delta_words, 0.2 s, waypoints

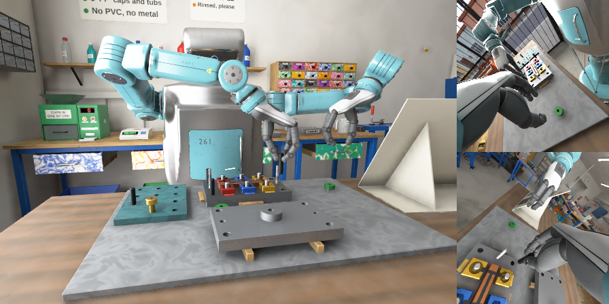R 129 128 598, 6 100 1, 99 -6 -8, 2, tips 16 38 124, 24 55 125, 6 56 125. L 308 100 671, 0 100 0, 96 0 26, 41, tips 15 -18 124, 23 -74 126, 7 -74 125. Base. Camera 1136, 0 19 98, 100 0 0

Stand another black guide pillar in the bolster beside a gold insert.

R right 9 down 21 away 1 tipright 1 close 2t500510497i498496498m500494497 L right 0t499501500i500500500m500500500 B500500500
